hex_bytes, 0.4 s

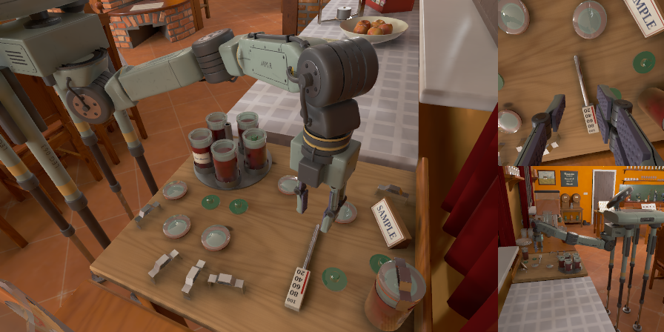R 89 386 319, -1 100 0, 79 1 -61, 40. Base. Camera 504, -5 66 75, 100 7 0

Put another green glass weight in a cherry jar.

687A98AA5800800800AA4800800800
